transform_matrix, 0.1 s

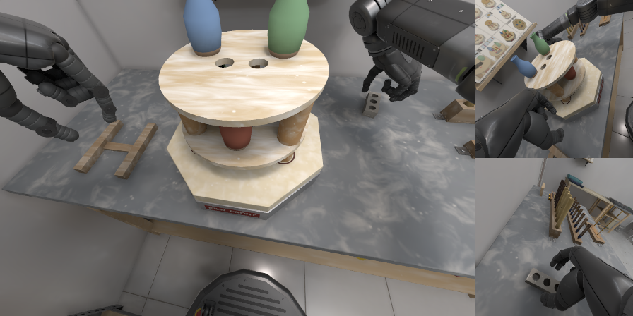R 724 -277 54, 21 -7 -98, -33 -94 0, 55, tips 16 12 125, 24 81 125, 6 81 126, -10 40 66, -21 39 59. L 370 245 222, 0 0 -100, -77 64 0, 19, tips 15 -23 124, 15 -71 126, 7 -44 74, -10 -40 66, -22 -39 59. Base. Camera 249 18 362, 54 15 -83, 18 -98 -6
right matrix: 0.920 -0.334 0.207 0.724 -0.326 -0.943 -0.070 -0.277 0.219 -0.003 -0.976 0.054; gripper: 0.055; thumb: 0.016 0.012 0.125; index: 0.024 0.081 0.125; middle: 0.006 0.081 0.126; ring: -0.010 0.040 0.066; little: -0.021 0.039 0.059
left matrix: -0.642 -0.767 -0.003 0.370 -0.767 0.642 -0.005 0.245 0.005 -0.001 -1.000 0.222; gripper: 0.019; thumb: 0.015 -0.023 0.124; index: 0.015 -0.071 0.126; middle: 0.007 -0.044 0.074; ring: -0.010 -0.040 0.066; little: -0.022 -0.039 0.059
base: 0.000 0.000 0.000

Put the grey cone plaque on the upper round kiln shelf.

right matrix: 0.920 -0.334 0.207 0.723 -0.326 -0.943 -0.070 -0.277 0.219 -0.003 -0.976 0.036; gripper: 0.044; thumb: 0.015 0.017 0.125; index: 0.024 0.076 0.125; middle: 0.006 0.075 0.126
left matrix: -0.642 -0.767 -0.002 0.370 -0.767 0.642 -0.003 0.245 0.004 0.000 -1.000 0.222; ring: -0.010 -0.041 0.066; little: -0.021 -0.039 0.059
